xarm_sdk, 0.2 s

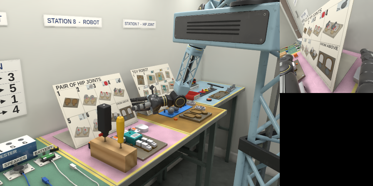R 728 123 91, 25 96 -13, 92 -28 -26, 152, tips 0 -112 163, 30 110 169, 0 126 155, -30 126 156. Camera -384 599 510, 87 -42 -27, -43 -90 1
arm.set_servo_cartesian([727.8, 122.9, 91.4, -117.0, -73.1, 11.2])
arm.set_gripper_position(850)
arm.move_thumb(0.0, -112.3, 163.3)
arm.move_index(30.3, 109.7, 168.7)
arm.move_middle(0.0, 126.4, 155.4)
arm.move_ring(-30.3, 126.2, 155.6)

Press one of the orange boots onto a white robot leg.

arm.set_servo_cartesian([727.9, 122.9, 92.3, -116.3, -72.7, 10.5])
arm.move_thumb(0.0, -112.6, 163.1)
arm.move_index(30.3, 109.3, 168.6)
arm.move_middle(0.0, 126.4, 155.5)
arm.move_ring(-30.3, 131.2, 150.6)
